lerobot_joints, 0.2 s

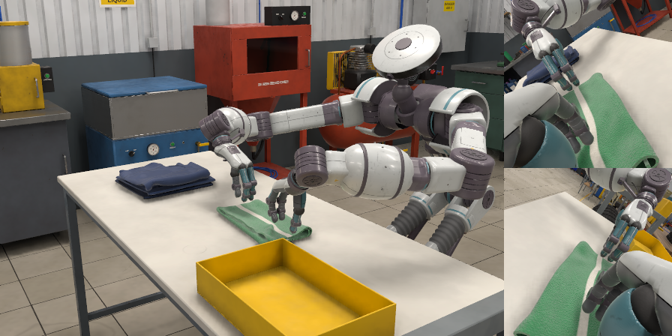R joints 114 38 -66 83 109 -71 -46, 834 -75 61, 0 15 -99, 8 99 14, 51, tips 22 22 153, 30 94 154, 6 94 154. L joints 121 42 -75 69 124 -80 -69, 861 194 60, -2 -15 -99, 7 99 -15, 51, tips 22 -22 153, 30 -94 154, 6 -94 155. Torso joints 242. Base. Camera 1756 1369 658, -53 -80 -29, -83 56 -1
{"right_j1.pos": 114.5, "right_j2.pos": 37.9, "right_j3.pos": -66.4, "right_j4.pos": 82.5, "right_j5.pos": 109.4, "right_j6.pos": -71.1, "right_j7.pos": -46.1, "right_grip.pos": 43, "right_thumb_x.pos": 21.6, "right_thumb_y.pos": 22.4, "right_thumb_z.pos": 153.4, "right_index_x.pos": 29.9, "right_index_y.pos": 93.5, "right_index_z.pos": 154.3, "right_middle_x.pos": 5.8, "right_middle_y.pos": 94.1, "right_middle_z.pos": 154.5, "left_j1.pos": 121.0, "left_j2.pos": 41.7, "left_j3.pos": -75.3, "left_j4.pos": 69.4, "left_j5.pos": 123.7, "left_j6.pos": -79.9, "left_j7.pos": -68.6, "left_grip.pos": 43, "left_thumb_x.pos": 21.5, "left_thumb_y.pos": -22.3, "left_thumb_z.pos": 152.9, "left_index_x.pos": 29.6, "left_index_y.pos": -93.9, "left_index_z.pos": 154.4, "left_middle_x.pos": 5.5, "left_middle_y.pos": -93.7, "left_middle_z.pos": 154.5, "t1.pos": 241.6, "forward.pos": 0.0, "left.pos": 0.0, "turn_left.pos": 0.0}

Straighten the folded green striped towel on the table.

{"right_j1.pos": 113.3, "right_j2.pos": 38.1, "right_j3.pos": -66.3, "right_j4.pos": 82.7, "right_j5.pos": 109.0, "right_j6.pos": -70.5, "right_j7.pos": -46.8, "right_grip.pos": 43, "right_thumb_x.pos": 21.7, "right_thumb_y.pos": 22.2, "right_thumb_z.pos": 153.4, "right_index_x.pos": 29.9, "right_index_y.pos": 93.6, "right_index_z.pos": 154.3, "right_middle_x.pos": 5.8, "right_middle_y.pos": 93.7, "right_middle_z.pos": 154.4, "left_j1.pos": 119.8, "left_j2.pos": 41.7, "left_j3.pos": -75.1, "left_j4.pos": 69.5, "left_j5.pos": 123.2, "left_j6.pos": -79.3, "left_j7.pos": -69.2, "left_grip.pos": 43, "left_thumb_x.pos": 21.7, "left_thumb_y.pos": -22.0, "left_thumb_z.pos": 152.9, "left_index_x.pos": 29.5, "left_index_y.pos": -93.9, "left_index_z.pos": 154.4, "left_middle_x.pos": 5.5, "left_middle_y.pos": -93.8, "left_middle_z.pos": 154.5, "t1.pos": 241.6, "forward.pos": -0.1, "left.pos": 0.0, "turn_left.pos": 0.0}
